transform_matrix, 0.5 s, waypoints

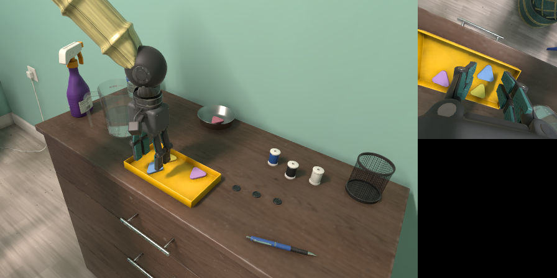R 756 -388 54, 0 0 -100, -9 100 0, 54. Camera 351 -827 520, 68 46 -57, 59 -81 5
matrix: -0.996 -0.086 -0.002 0.756 -0.086 0.996 0.004 -0.388 0.001 0.004 -1.000 0.054; gripper: 0.054

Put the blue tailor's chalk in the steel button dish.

matrix: -0.996 -0.086 -0.003 0.755 -0.086 0.996 0.004 -0.389 0.002 0.004 -1.000 0.023
